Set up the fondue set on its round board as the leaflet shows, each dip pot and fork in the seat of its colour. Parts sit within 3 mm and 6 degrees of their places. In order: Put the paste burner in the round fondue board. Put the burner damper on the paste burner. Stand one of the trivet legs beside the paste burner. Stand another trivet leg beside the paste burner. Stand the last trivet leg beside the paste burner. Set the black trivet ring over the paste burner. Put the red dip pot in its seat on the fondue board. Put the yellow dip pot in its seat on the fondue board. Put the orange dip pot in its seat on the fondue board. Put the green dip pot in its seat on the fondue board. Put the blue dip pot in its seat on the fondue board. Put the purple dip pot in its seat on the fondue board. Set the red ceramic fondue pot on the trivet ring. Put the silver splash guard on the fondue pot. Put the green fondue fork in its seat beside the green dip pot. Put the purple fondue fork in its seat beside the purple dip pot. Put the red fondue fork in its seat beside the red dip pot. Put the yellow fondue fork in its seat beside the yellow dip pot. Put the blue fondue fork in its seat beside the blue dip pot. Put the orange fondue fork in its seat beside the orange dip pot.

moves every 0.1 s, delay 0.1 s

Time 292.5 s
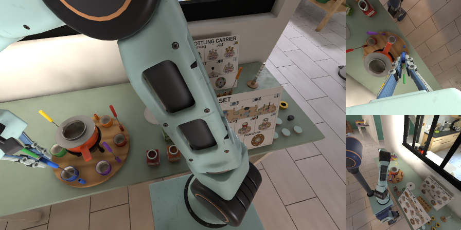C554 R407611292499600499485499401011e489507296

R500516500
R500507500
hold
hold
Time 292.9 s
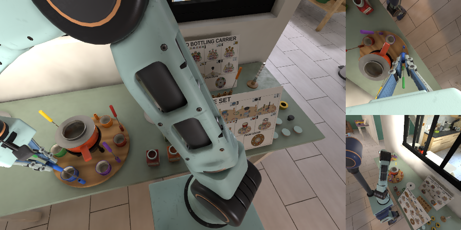C554 R407617291499600499485499401011e487509297

hold
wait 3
R499503498499500501500
R499506497
R499507498499500501500
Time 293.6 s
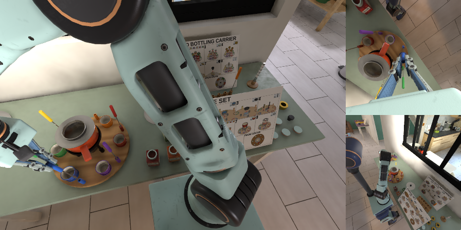C554 R406618291498600498485498401011e487509298

R500506500
R500506500
R500506500
R500504500
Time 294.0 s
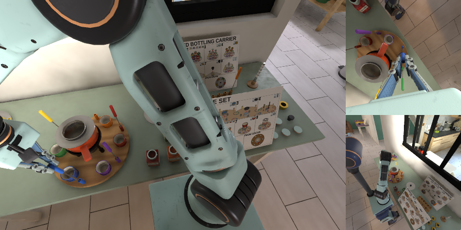C554 R406620291497600498485498401011e486510298

hold
hold
R500506500
R500513500
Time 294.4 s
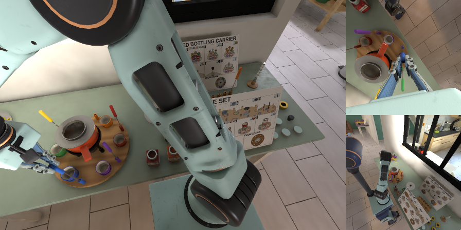C554 R406621291497600498485498401011e486510298

R500518500
R499518499
R499514499
R500510499
